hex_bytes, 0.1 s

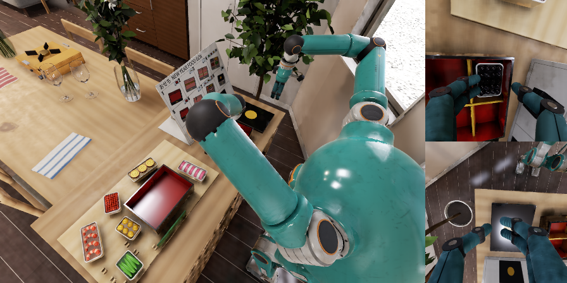R 325 633 773, 1 100 -1, -44 0 -90, 13, tips 0 -16 145, 12 15 147, -12 15 147. L 49 717 560, -20 97 11, -88 -23 42, 53, tips 0 35 145, 12 -35 147, -12 -35 147. Base. Camera 777, 4 79 61, 100 -4 0

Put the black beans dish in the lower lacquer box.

800800800800800800E5680080080080080080080080080080A8067B5800800800969800800800800800800800800800800800800
